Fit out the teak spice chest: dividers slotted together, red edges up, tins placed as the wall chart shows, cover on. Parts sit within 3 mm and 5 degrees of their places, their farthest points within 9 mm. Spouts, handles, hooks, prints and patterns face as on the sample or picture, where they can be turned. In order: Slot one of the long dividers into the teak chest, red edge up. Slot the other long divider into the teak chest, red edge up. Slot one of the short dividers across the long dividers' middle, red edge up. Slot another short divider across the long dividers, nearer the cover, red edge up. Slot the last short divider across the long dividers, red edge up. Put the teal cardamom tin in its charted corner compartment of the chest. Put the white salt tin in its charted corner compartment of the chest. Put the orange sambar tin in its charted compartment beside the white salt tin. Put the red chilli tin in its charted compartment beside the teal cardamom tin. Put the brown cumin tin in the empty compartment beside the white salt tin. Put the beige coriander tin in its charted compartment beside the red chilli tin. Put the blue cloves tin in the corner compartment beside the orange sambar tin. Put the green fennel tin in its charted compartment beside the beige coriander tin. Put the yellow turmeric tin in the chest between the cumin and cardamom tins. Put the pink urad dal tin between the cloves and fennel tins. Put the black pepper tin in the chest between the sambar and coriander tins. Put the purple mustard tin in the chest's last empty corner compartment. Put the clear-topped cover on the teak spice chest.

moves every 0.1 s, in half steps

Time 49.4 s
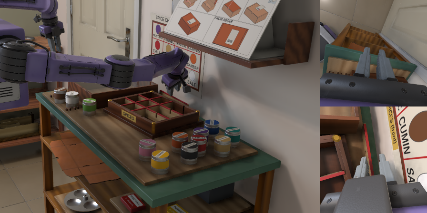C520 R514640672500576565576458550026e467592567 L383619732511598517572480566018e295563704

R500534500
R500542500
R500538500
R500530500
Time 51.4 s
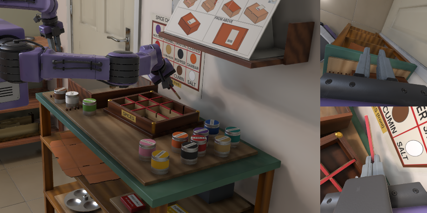C520 R510630658538569561581443514005e472583544 L382619732511598517572480566018e295562704

R485488380504606538500
R488492372508612547500
R490494366517610556500
R490498366526606561500
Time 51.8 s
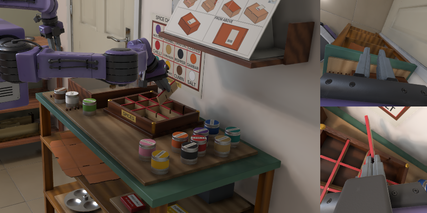C520 R508629639549578540586466461005e472579535 L382619732511598517572480566018e295562704

R492506376530592557500e485502414
R493518393531578549500
R494528424526556537500
R497530451520536524500
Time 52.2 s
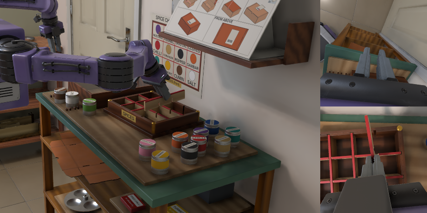C520 R506631623543583534567495426005e469579522 L383619732511598517572480566018e295563704

R497524475
R499514489505508506500
hold
hold
